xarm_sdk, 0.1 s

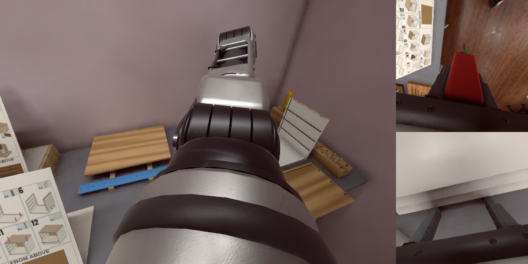R -1 -470 778, 10 -17 -98, 87 50 0, 80. L 369 71 1231, 15 8 -99, -50 86 0, 42. Base. Head -80 39. Camera 56 -84 1350, 14 -76 -63, -98 -18 0
right.set_servo_cartesian([-1.4, -470.5, 777.7, 179.9, 11.6, 119.7])
right.set_gripper_position(618)
left.set_servo_cartesian([369.3, 70.5, 1231.2, -179.7, 9.5, -149.7])
left.set_gripper_position(323)
base.move(0.0, 0.0, 0.0)
head.move(-79.6, 39.0)

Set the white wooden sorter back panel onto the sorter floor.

right.set_servo_cartesian([-1.5, -470.2, 779.6, 179.9, 11.3, 119.7])
left.set_servo_cartesian([369.0, 70.6, 1232.2, -179.7, 9.6, -149.7])
left.set_gripper_position(245)
base.move(-0.1, 0.1, 0.0)
head.move(-79.5, 39.0)
